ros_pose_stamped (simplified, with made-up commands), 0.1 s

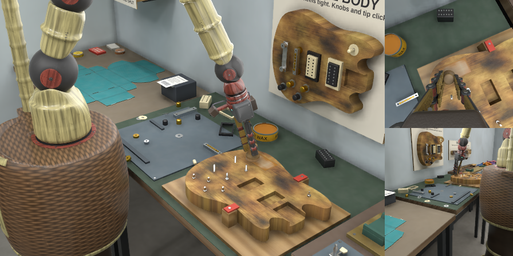R 560 -178 924, 27 -7 -96, -22 -98 1, 26. Base. Camera -165 -1270 1695, 38 79 -47, 90 -44 -2
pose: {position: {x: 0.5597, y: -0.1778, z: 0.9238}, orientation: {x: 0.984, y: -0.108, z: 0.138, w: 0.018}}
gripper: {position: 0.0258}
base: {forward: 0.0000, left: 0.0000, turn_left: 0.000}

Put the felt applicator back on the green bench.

pose: {position: {x: 0.5642, y: -0.1554, z: 0.9205}, orientation: {x: 0.985, y: -0.109, z: 0.134, w: 0.013}}
gripper: {position: 0.0000}
base: {forward: 0.0000, left: 0.0001, turn_left: 0.000}
